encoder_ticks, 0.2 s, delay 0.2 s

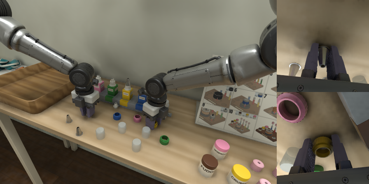R joints -4 29 -74 88 4 -60 11, 99 -134 18, 0 0 -100, 89 -45 0, 32. L joints -15 29 -66 90 -3 -59 71, 50 141 22, 0 0 -100, 0 -100 0, 19. Torso joints 727. Base. Camera -349 -199 422, 82 25 -51, 33 -94 6
1998,2374,1209,3054,2094,1367,2168,32,1880,2373,1297,3076,2011,1381,2853,19,727,0,0,2048

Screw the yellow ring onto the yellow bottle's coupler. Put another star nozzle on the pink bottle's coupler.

2136,2380,1035,3156,2147,1268,1843,29,1898,2440,1318,3228,2071,1283,2817,14,727,0,0,2048
